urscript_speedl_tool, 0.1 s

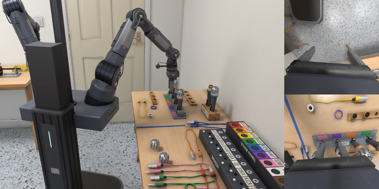R 183 574 1488, 0 100 0, -8 0 100, 44. L -717 447 1683, 0 100 0, -97 0 25, 110. Base. Camera 734, 0 38 92, 100 0 0

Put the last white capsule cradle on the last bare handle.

speedl(in_tool([0.176, -0.108, 0.103, 0.00, 0.00, 0.00]), a=5) # right
rq_move(154) # right
speedl(in_tool([0.000, 0.000, 0.000, 0.00, 0.00, 0.00]), a=5) # left
rq_move(0) # left
set_base([0.000, 0.000, 0.00])
